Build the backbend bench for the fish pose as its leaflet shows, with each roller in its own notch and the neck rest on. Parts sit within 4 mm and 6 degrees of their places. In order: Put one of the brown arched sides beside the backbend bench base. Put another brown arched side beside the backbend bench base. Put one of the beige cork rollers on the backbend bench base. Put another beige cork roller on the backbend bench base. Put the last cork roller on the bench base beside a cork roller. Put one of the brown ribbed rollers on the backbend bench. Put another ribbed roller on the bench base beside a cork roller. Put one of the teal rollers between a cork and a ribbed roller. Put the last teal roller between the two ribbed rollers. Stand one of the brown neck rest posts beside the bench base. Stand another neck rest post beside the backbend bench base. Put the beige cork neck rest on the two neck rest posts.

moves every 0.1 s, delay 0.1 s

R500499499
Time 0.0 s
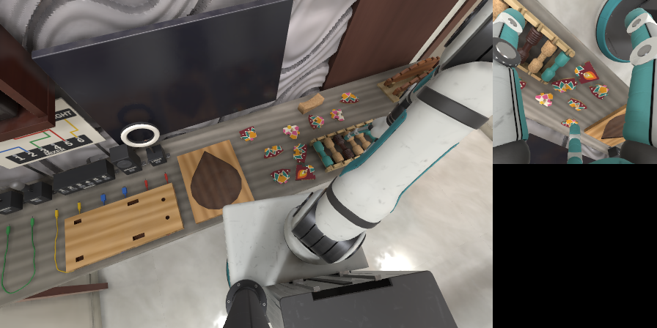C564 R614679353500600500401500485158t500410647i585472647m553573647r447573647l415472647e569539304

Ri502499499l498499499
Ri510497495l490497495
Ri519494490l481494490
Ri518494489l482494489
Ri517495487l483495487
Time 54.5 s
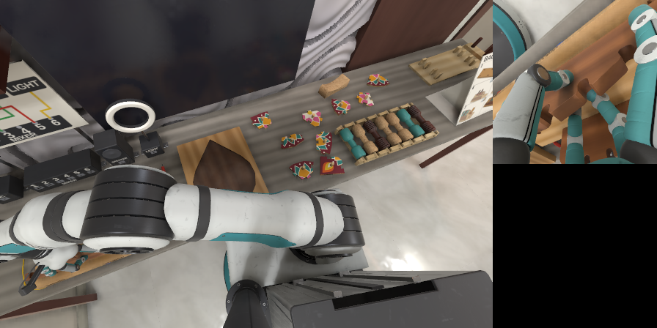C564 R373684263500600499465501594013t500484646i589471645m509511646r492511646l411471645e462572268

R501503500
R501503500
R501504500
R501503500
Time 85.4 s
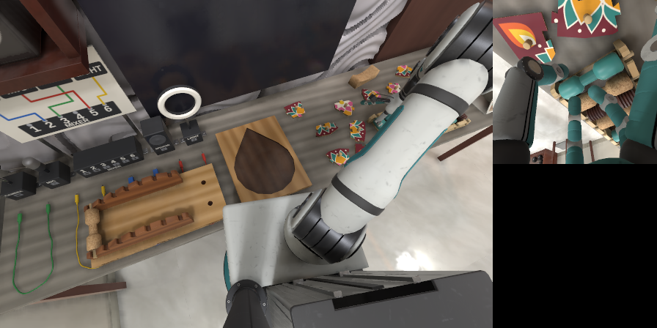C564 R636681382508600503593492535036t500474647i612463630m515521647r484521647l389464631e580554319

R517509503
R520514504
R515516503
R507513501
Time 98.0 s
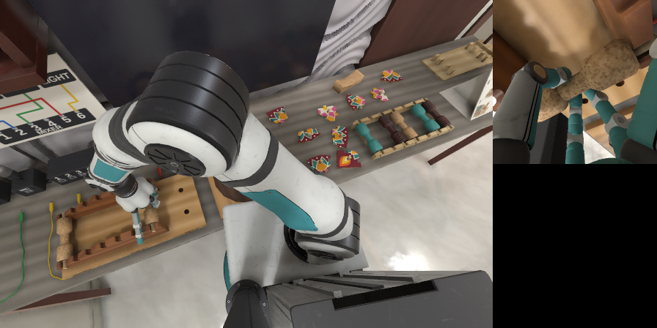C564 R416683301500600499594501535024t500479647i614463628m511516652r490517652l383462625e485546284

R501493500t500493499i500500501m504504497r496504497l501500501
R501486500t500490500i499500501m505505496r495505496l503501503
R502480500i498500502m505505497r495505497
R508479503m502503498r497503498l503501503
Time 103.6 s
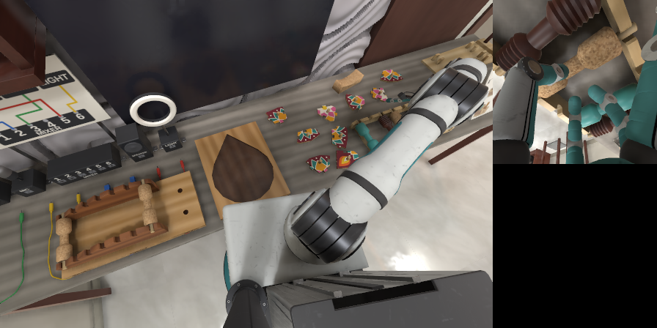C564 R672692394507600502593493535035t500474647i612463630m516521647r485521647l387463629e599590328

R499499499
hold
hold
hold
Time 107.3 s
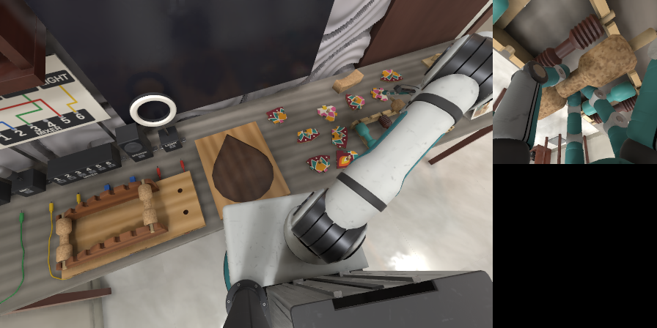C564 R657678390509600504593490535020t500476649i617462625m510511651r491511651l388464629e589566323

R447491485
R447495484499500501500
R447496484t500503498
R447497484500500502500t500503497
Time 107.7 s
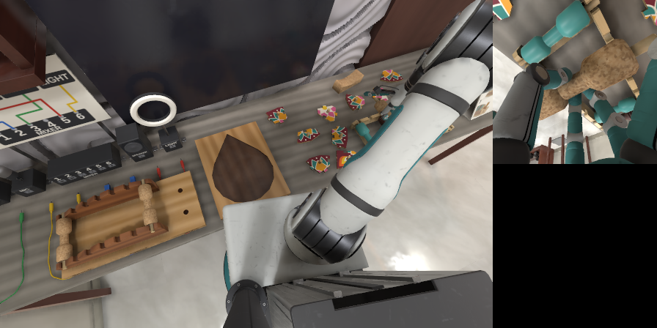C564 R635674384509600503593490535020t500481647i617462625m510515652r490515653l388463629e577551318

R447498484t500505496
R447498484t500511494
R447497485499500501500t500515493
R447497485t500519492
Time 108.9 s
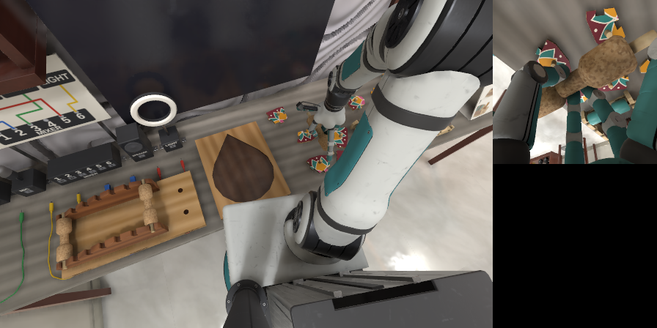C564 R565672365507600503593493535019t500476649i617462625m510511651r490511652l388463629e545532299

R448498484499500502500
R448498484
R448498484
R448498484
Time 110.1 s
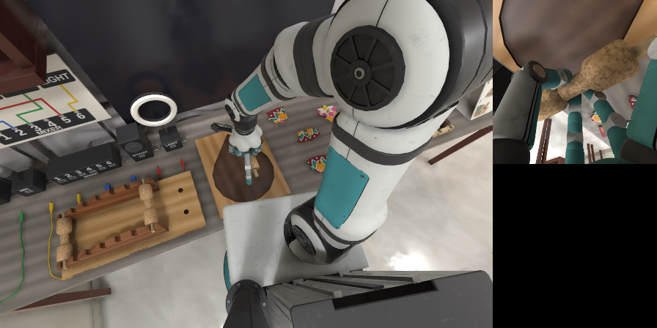C564 R496670342505600502594494535019t500481646i617462625m510514652r490514653l388463629e528529287

R450498478
R450497478499500502500
R450498478
R450498477
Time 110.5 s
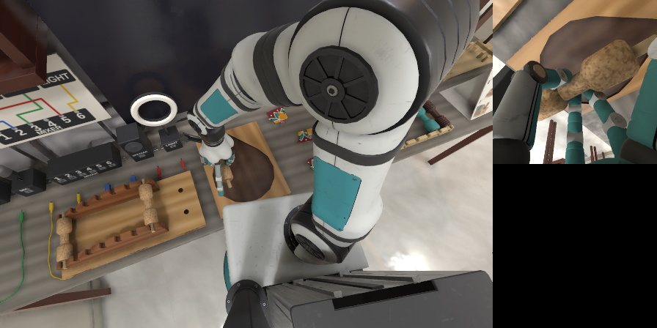C564 R474670332505600501594495535019t500481646i617462625m510514652r490514653l388463629e521530287

R450498477
R450498477499500502500
R450498477
R450497477
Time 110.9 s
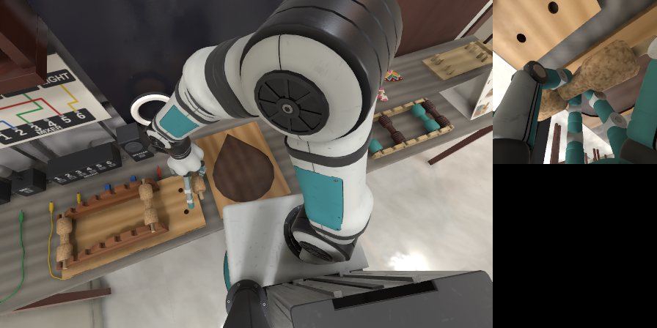C564 R452669322504600501594496535019t500481645i617462625m510514652r490514653l388463629e511533287

R450497477
R451498477
R451498477499500502500
R451498477
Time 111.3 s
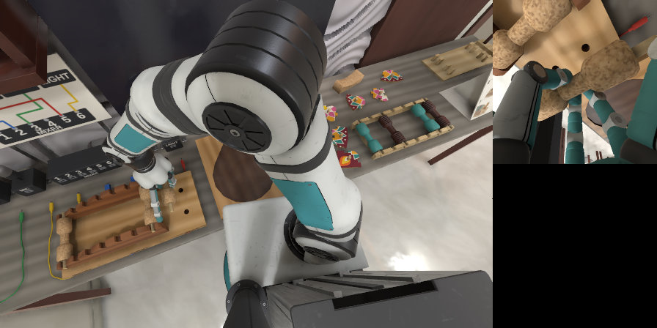C564 R427669311503600501594497535019t500481645i617462625m510514652r490514653l388463629e496539285

R451497477
R451497477
R452498477
R452498477500500502500
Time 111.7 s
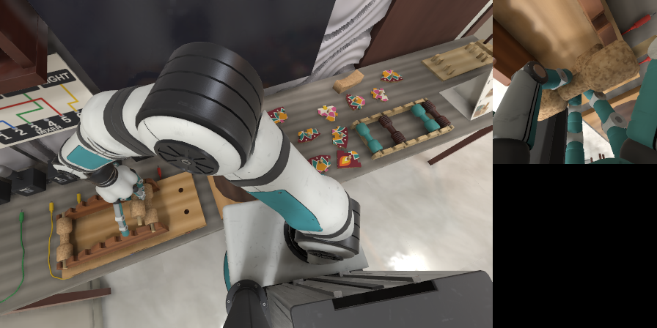C564 R405668301502600500594498535019t500481645i617462625m510514652r490514653l388463629e484547282

R452498477
R452499476
R452500476
R452503477
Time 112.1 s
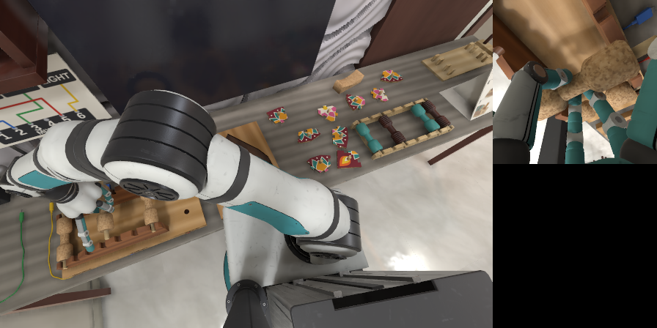C564 R386668292501600500594498535019t500481645i617462625m510514652r490514653l388463629e474556280

R454506478
R459510480
R467512485
R482508491
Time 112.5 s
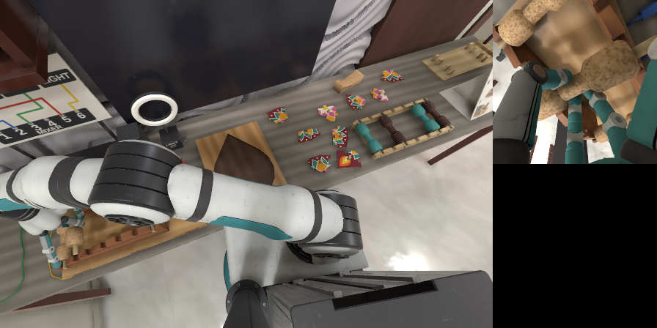C564 R366671283502600500594498535019t500481645i617462625m510514652r490514653l388463629e461574276

hold
R501498500
hold
R500501500
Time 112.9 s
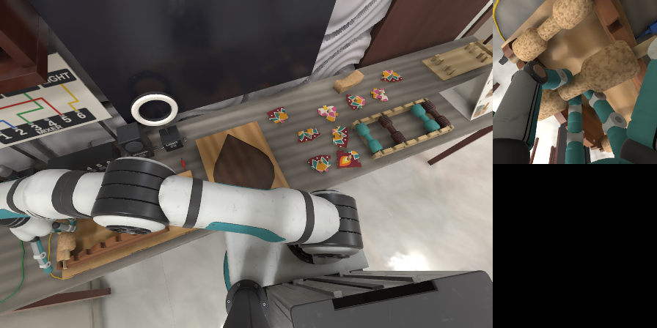C564 R361673280501600500594499535019t500481645i617462625m510514652r490514653l388463629e458580275

R494510497
R489519494
R491524495
R497522498
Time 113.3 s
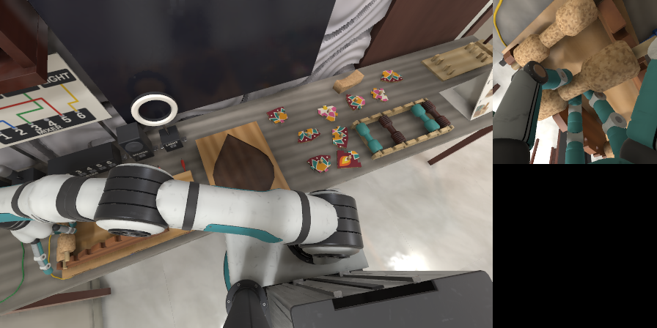C564 R358678279501600500594499535019t500481645i617462625m510514652r490514653l388463629e456587275

R501513499
hold
hold
hold
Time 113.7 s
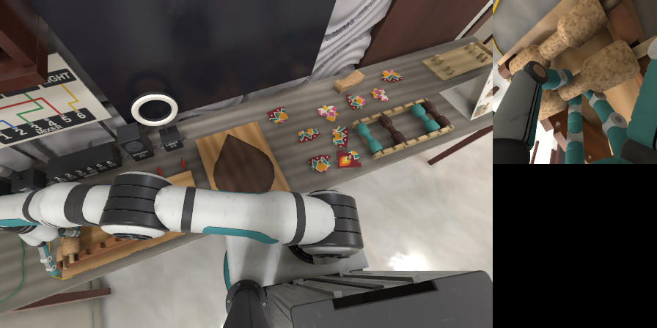C564 R357685278501600500594499535019t500481645i617462625m510514652r490514653l388463629e454592274

hold
hold
R502498501
R503498501
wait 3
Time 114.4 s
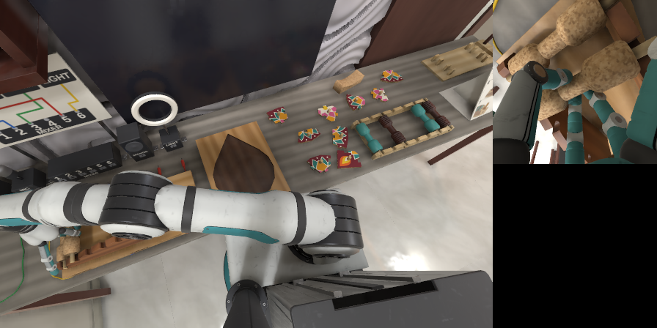C564 R357684279501600500594499535019t500481645i617462625m510514652r490514653l388463629e454591274

R502500500499500500500
R503501501496499500500
R504502501496499500500
R503503501498499500500
R502503500
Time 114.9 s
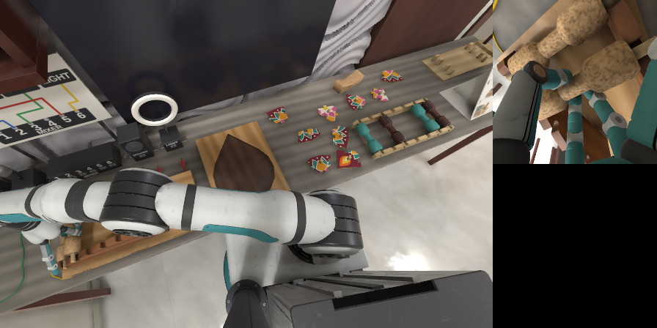C564 R358685279501600496593500536019t500481645i617462625m510514652r490514653l388463629e455591276

R502504500
R501503500
R501503500
R502503500
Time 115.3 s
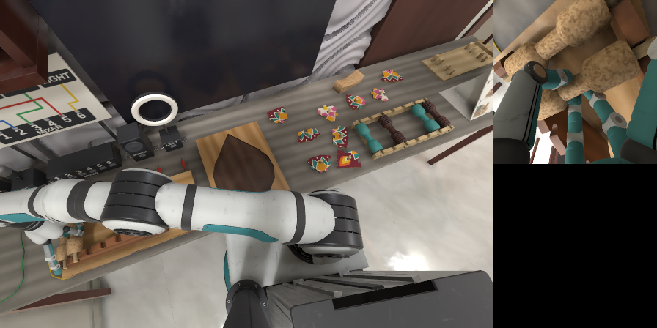C564 R358687279501600496593500537019t500482645i617462625m510514652r490514653l388463629e454592276

R502504500
R502504500
R501503500
R501502500
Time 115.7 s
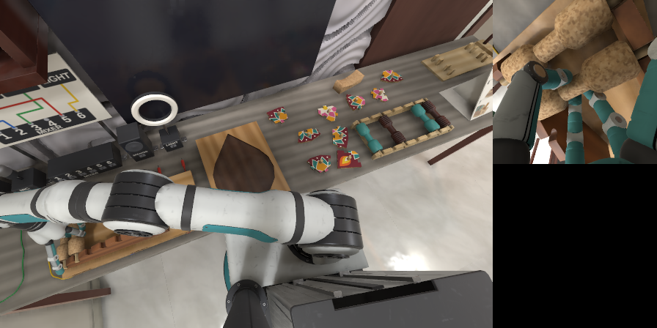C564 R358690279501600496593500537019t500482645i617462625m510514652r490514653l388463629e454593276

hold
hold
R502499500t500500501m499494498r501494498
Rt500500501m500499500r500499500
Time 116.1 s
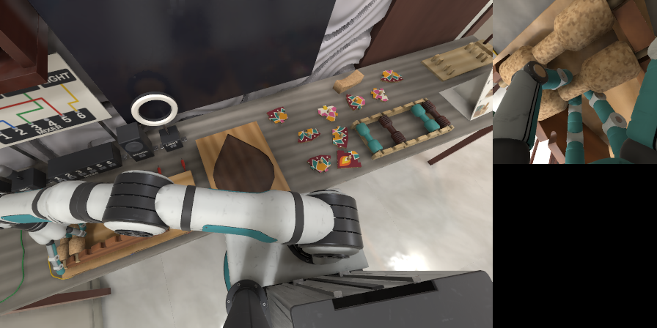C564 R357690279501600496593500537019t500482645i617462625m510514652r490514653l388463629e454594276

Rt500500499m500501499r499501499
Rt500501498m501501499
R501498500t500500499m501501499r499501499
Rr499501499
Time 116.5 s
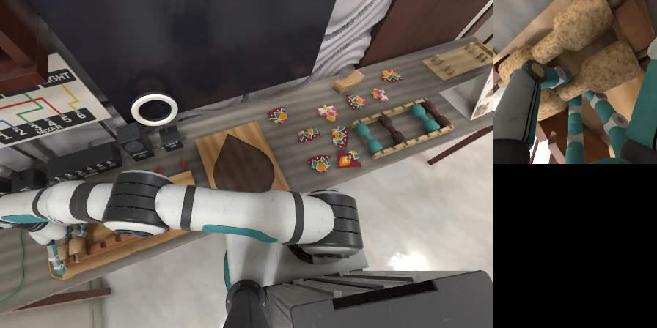C564 R358690279501600496593500537023t500479646i617462625m510516652r490516652l388463629e454594276

R502496500t500496500m504504500r497504499
R502493500t500490500i498500502m505505497r495506496l499500500
R501486500t500488500i497501503m506506496r494507496
R502479501t500493501i497501503m504504497r496504497
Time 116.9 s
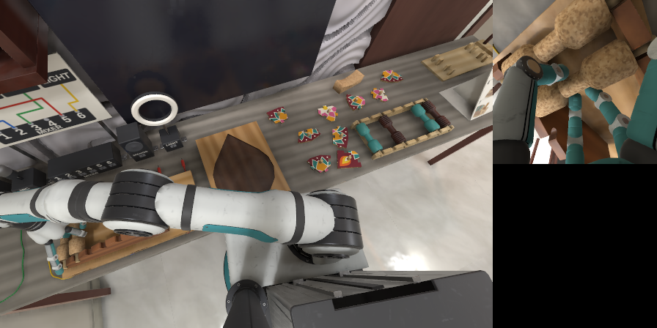C564 R358688279501600496593500537033t500472646i616462626m513519649r487519649l387463629e454593276

R506470503t500498501i498501502m502502499r498502499
R512464505t500502500i499500501m500500499r500500499
R523466510i499500501r501499500
R533472515t500503500
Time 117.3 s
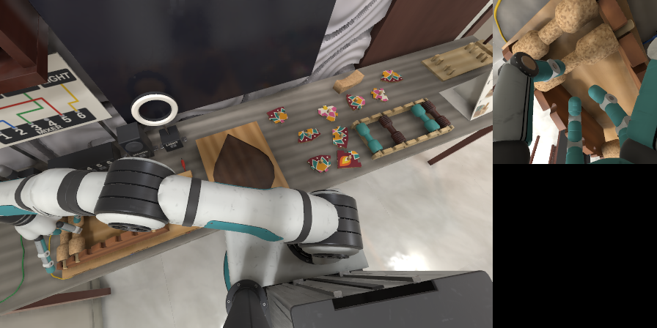C564 R361675281501600496593501536040t500469646i614463628m516521647r484522647l387463629e457583276

R542479519t500503500
R547485521t500503500
R549491522500500499500t500503500
R549496522
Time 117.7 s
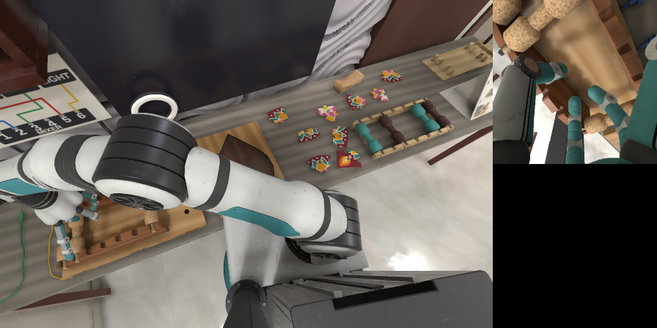C564 R379667289500600496593501536037t500472646i613463629m515521647r485521647l387463629e469562279

R549499522
R549499523t500501500
R550500523501500499500
R550500522
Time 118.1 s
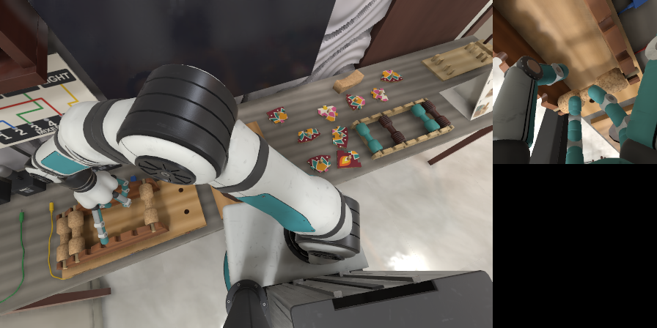C564 R401667299501600496593501536036t500474646i613463629m515521647r485521647l387463629e482549283

R549500522
R549501522
R549501522501500498500
R549500522
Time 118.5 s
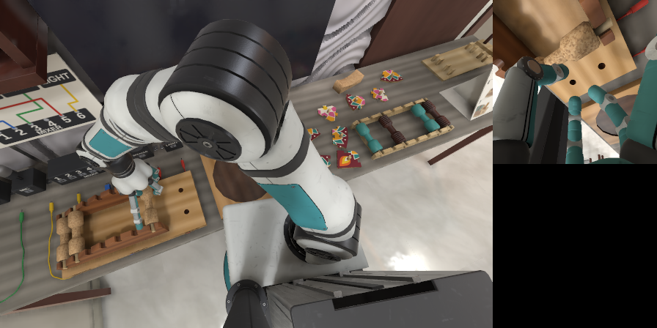C564 R422668309501600496593500536036t500474646i613463629m515521647r485521647l387463629e494540285

R549500522
R550500522
R550501523501501499500
R549501523
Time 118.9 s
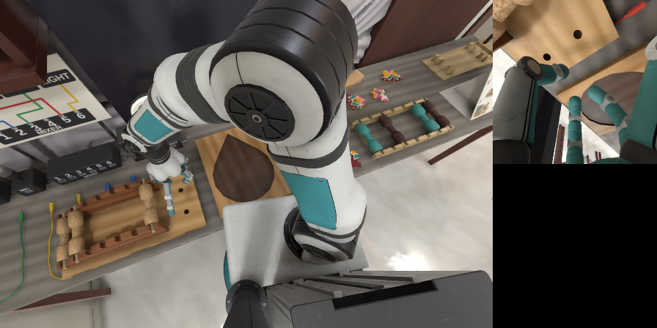C564 R444668319502600497593499536036t500474646i613463629m515521647r485521647l387463629e506535287

R549501522
R549500522
R549500522501500499500
R550501522
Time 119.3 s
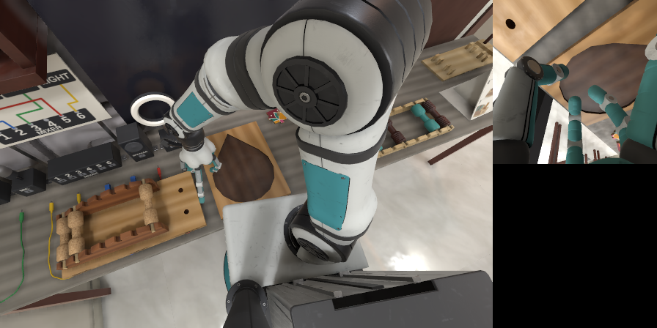C564 R465669329503600497593499536036t500474646i613463629m515521647r485521647l387463629e516531288

R550501522
R549500522501500498500
R550500521
R550501521
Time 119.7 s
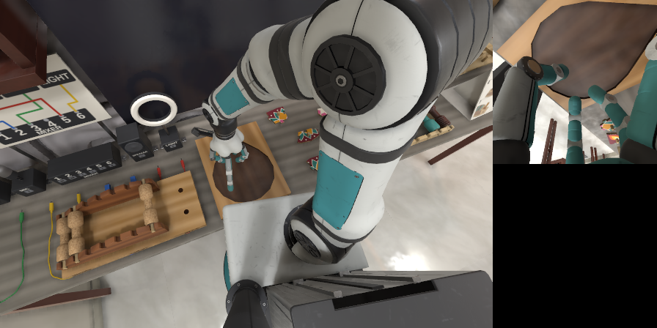C564 R487669338504600498593497536036t500474646i613463629m515521647r485521647l387463629e525529288

R550501520501500499500
R550500520
R551500519
R552501518501500499500
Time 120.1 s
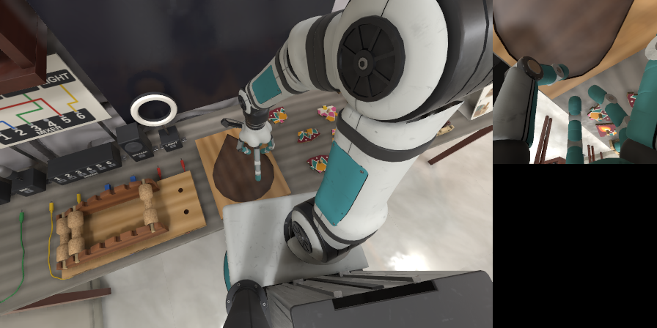C564 R509670347504600498593497536036t500474646i613463629m515521647r485521647l387463629e531529288

R552501518
R552501517501500498500
R552500517
R552500516
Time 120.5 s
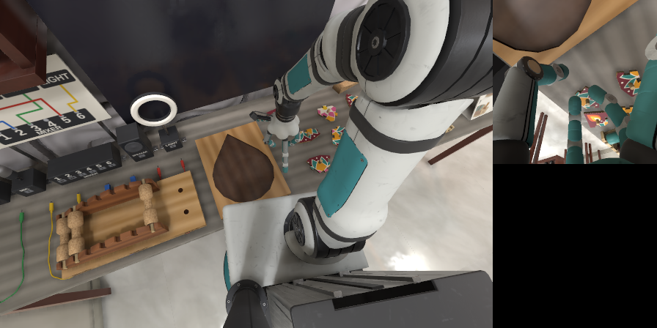C564 R531671354504600499593496536036t500474646i613463629m515521647r485521647l387463629e536529291

R553501515501500498500
R553501515
R553500515
R553500515501500499500
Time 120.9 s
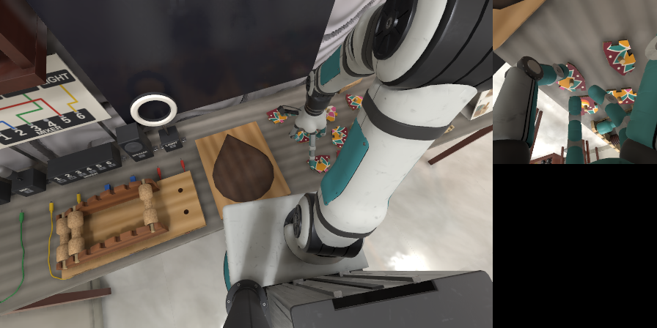C564 R554671361505600500593495536036t500474646i613463629m515521647r485521647l387463629e541530296

R553501515
R553501515
R552501515501501498500
R552500515
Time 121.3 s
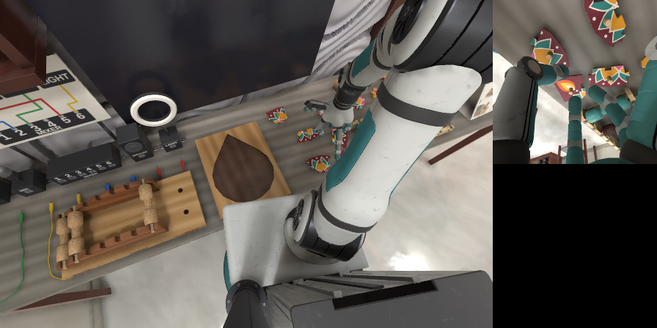C564 R577672367505600501593495535036t500474646i613463629m515521647r485521647l387463629e549533302

R553500514
R553501514
R552501514
R552501514501500499500
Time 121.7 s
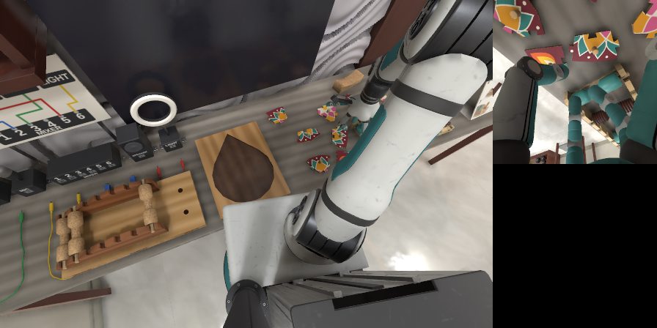C564 R600673373506600501594494535036t500474646i613463629m515521647r485521647l387463629e559538308

R552500514501500498500
R548500512
R529500507
R509500502
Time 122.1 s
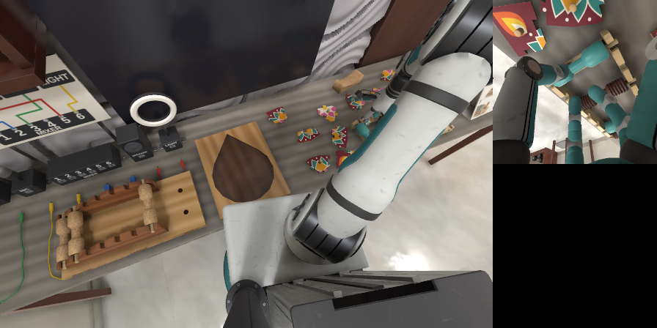C564 R621673379507600501594493535036t500474646i613463629m515521647r485521647l387463629e570546315

hold
hold
hold
hold
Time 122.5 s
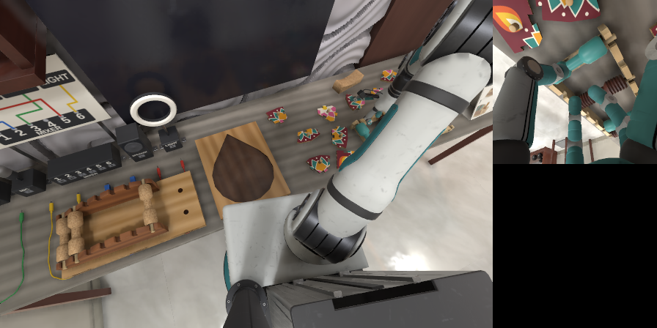C564 R622673379508600502593492535036t500474646i613463629m515521647r485521647l387463629e571546315

R499499498
R498499498
hold
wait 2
R521500505
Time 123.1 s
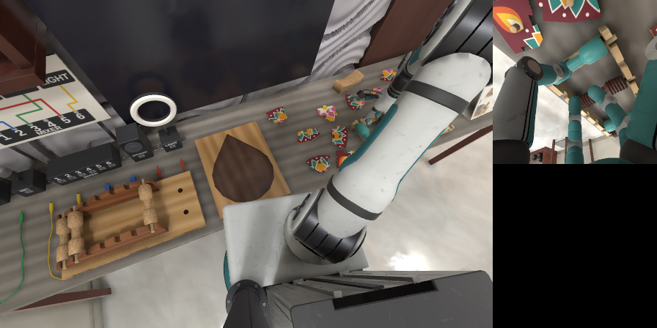C564 R621673379508600502593492535036t500474646i613463629m515521647r485521647l387463629e570546315

R544502511
R553506513501500500500
R550510513
R545513511
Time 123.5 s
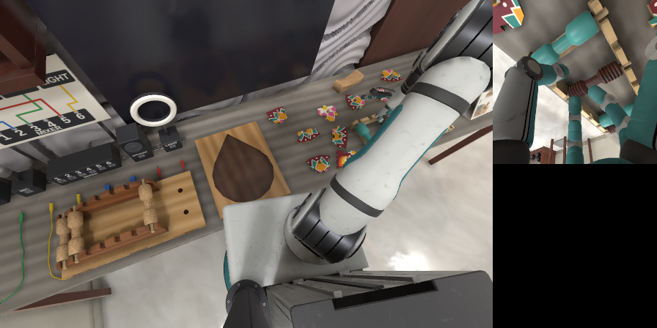C564 R636675383507600502593492535036t500474646i613463629m515521647r485521647l387463629e578553318

R539517509
R531522508
R523526505
R513525503
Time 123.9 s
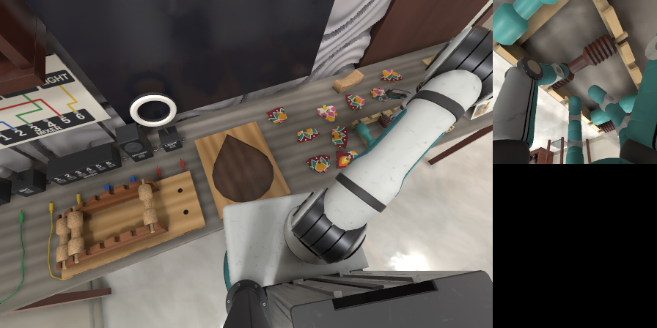C564 R655685388507600502594493535036t500474646i613463629m515521647r485521647l387463629e591570325

R505521501
R501511499
hold
hold
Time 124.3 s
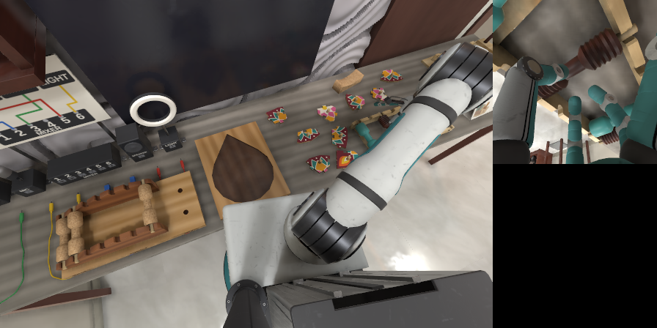C564 R658692389507600502593492535036t500474646i613463629m515521647r485521647l387463629e593574326

R499499499
R499501500
R499510500
R498519499
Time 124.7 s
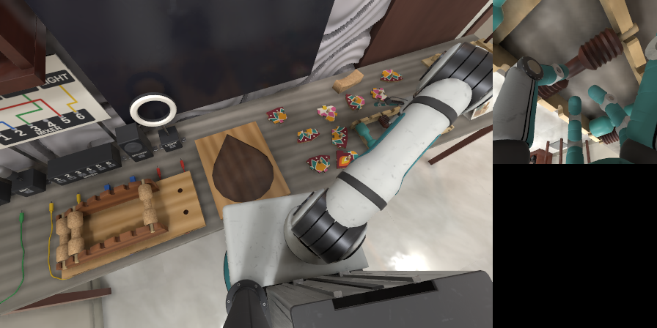C564 R658693389508600503593492535036t500474646i613463629m515521647r485521647l387463629e593574326

R498523498
R499520499501500499500
R499511499
R499502499
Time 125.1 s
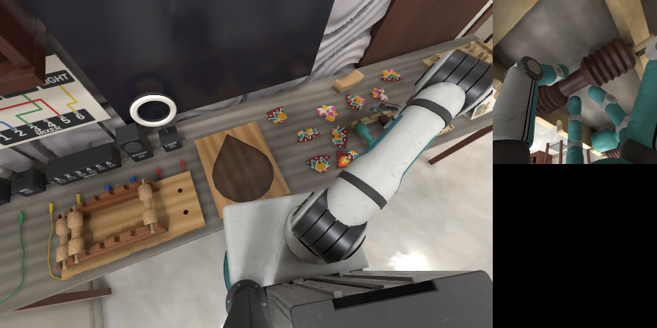C564 R657702389508600503593492535036t500474646i613463629m515521647r485521647l387463629e595579328

hold
hold
Rt500507500i502500498m495494500r505493500
hold
Ri501500498m495493500r505493500
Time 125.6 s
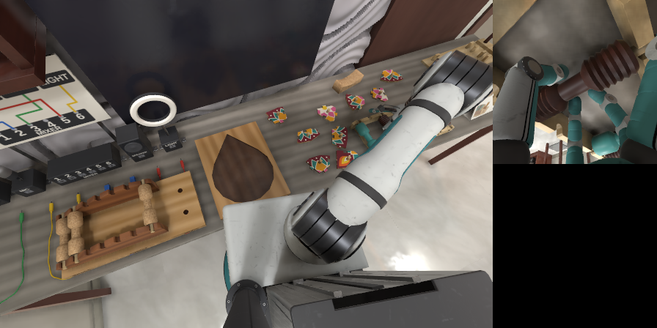C564 R657703389508600503593491535033t500476647i613463629m515520647r486520647l387463629e595580328

Rt500503500i499500500m495493500r505493500
Rt500505500i498500502m496493500r504493500
Rt500507498m496493499r504493499
Rt500509497m497492499r503492499
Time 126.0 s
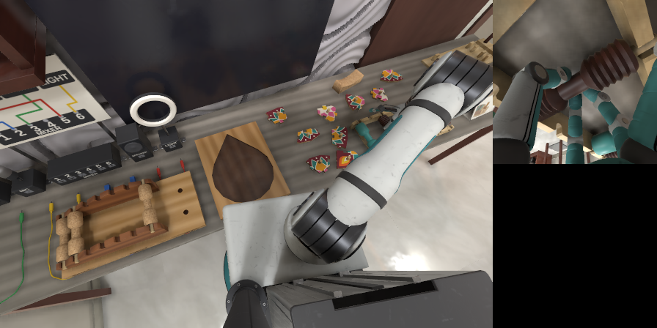C564 R658703389508600503593491535022t500479648i613463628m510515649r490515650l387463629e595580328

Rt500511494m498491499r502491498
Rt500512493i500500499r502490498
Rt500512491m497488496
hold
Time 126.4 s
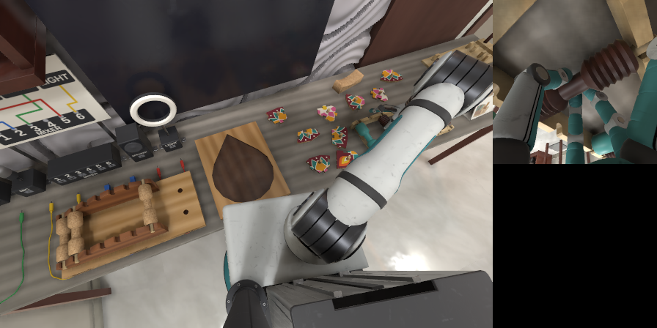C564 R657703389508600503593491535021t500482647i612463630m510516652r490516652l387463629e595580328

hold
R500486499
R498473499
R492469497
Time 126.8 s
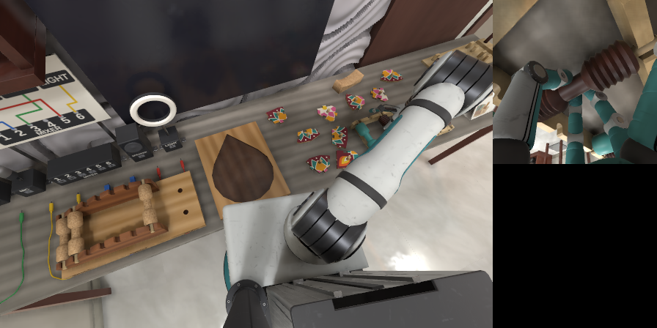C564 R657701389508600503593491535020t500482645i612464629m510515652r490515652l387463629e594579328

R483475495
R472480492
R461484489
R454487487
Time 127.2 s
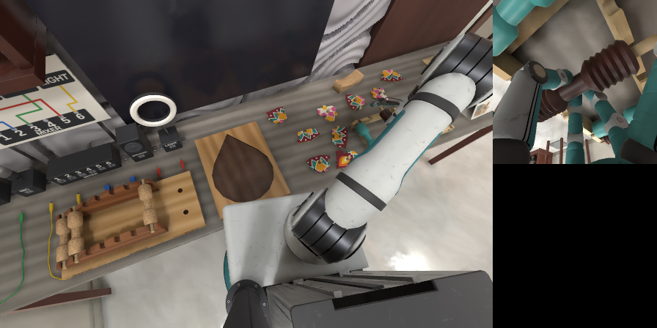C564 R648690386509600503593491535020t500482645i612464629m510515652r490515652l387463629e586564324

R450489486
R448491485
R448492485499500501500
R449493485
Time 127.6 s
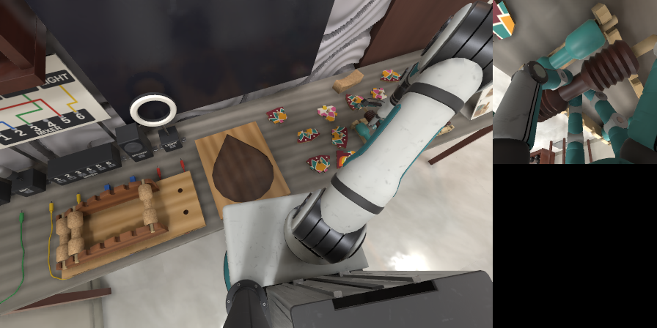C564 R629686381509600503593490535020t500482645i612464629m510515652r490515652l387463629e578554321

R449494486
R448495486500500502500
R448494485
R449494485
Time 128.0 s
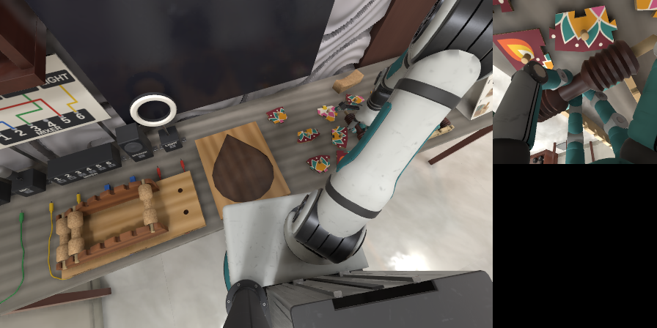C564 R607684376508600503593492535020t500482645i612464629m510515652r490515652l387463629e566545316

R449494485
R449495485499500501500
R449495485
R449495485
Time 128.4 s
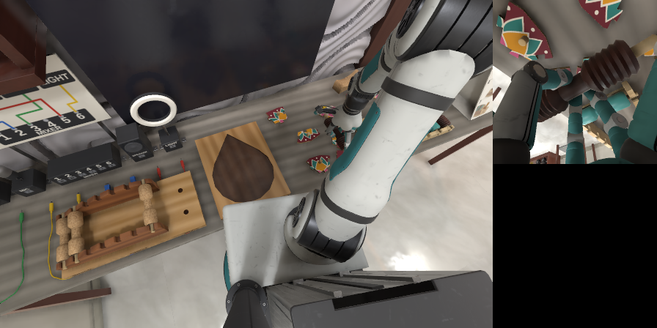C564 R584682369507600502594492535020t500482645i612464629m510515652r490515652l387463629e555538311

R449494485500500502500
R449494486
R449495486
R449495486
